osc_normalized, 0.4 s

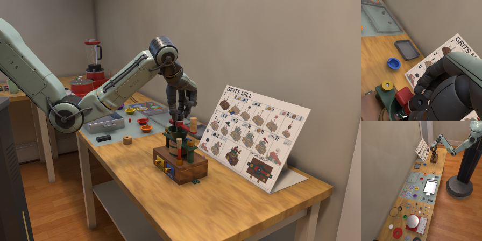R 152 -586 1000, 1 0 -100, 78 -62 0, 30, tips 19 29 149, 31 79 150, 8 78 150, -13 48 80. Base. Camera -850 -451 1327, 94 -13 -33, -14 -99 0

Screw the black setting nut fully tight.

[-0.001, -0.004, -0.002, -0.012, 0.006, -0.127, 0.79, 0.005, 0.085, -0.021, -0.005, -0.041, -0.011, -0.005, -0.039, -0.014, 0.000, 0.000, -0.038, 0.000, 0.000, 0.000]
